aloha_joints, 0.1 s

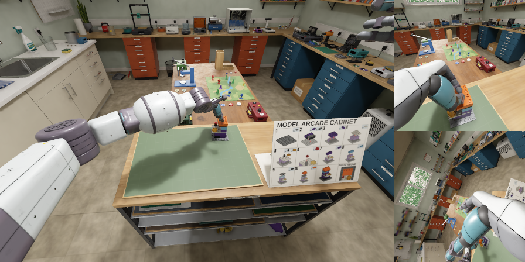R joints 26 60 37 136 -111 83 -54, 516 -415 617, 72 69 -12, 61 -70 -38, 119, tips 21 -14 152, 30 130 154, 6 130 155. L joints 82 18 -82 82 46 -50 79, 794 -185 136, -4 -47 -88, -100 7 1, 0, tips 24 -47 150, 25 -69 152, 9 -54 86. Torso joints 545. Camera 137 -4 670, 73 -5 -68, -7 -100 0
[1.433, 0.311, -1.439, 1.435, 0.804, -0.868, 1.376, 0.00, 0.024, -0.047, 0.150, 0.025, -0.069, 0.152, 0.009, -0.054, 0.086, 0.450, 1.052, 0.654, 2.373, -1.932, 1.446, -0.950, 1.00, 0.021, -0.014, 0.152, 0.030, 0.130, 0.154, 0.006, 0.130, 0.155, 0.545]

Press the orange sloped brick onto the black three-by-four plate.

[1.442, 0.318, -1.428, 1.458, 0.807, -0.892, 1.378, 0.09, 0.021, -0.036, 0.153, 0.023, -0.080, 0.155, 0.009, -0.054, 0.089, 0.455, 1.055, 0.658, 2.374, -1.928, 1.447, -0.948, 1.00, 0.021, -0.014, 0.152, 0.030, 0.130, 0.154, 0.006, 0.130, 0.155, 0.545]
